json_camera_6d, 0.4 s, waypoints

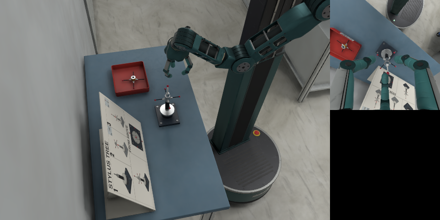R 44 -166 1356, -1 60 80, 29 77 -57, 51, tips 0 -34 152, 29 17 152, -29 17 152. Base. Camera 1254, 1 -59 -81
{"arm": {"position": [0.044, -0.166, 1.356], "rotation": [0.956, -0.227, 0.186, 0.293, 0.770, -0.567], "gripper": 0.051, "thumb": [0.000, -0.034, 0.152], "index": [0.029, 0.017, 0.152], "middle": [-0.029, 0.017, 0.152]}, "base": [0.000, 0.000, 0.000]}

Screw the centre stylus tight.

{"arm": {"position": [0.092, -0.210, 1.384], "rotation": [0.885, -0.369, 0.284, 0.465, 0.715, -0.522], "gripper": 0.051, "thumb": [0.000, -0.034, 0.152], "index": [0.029, 0.017, 0.152], "middle": [-0.029, 0.017, 0.152]}, "base": [0.000, 0.000, 0.000]}
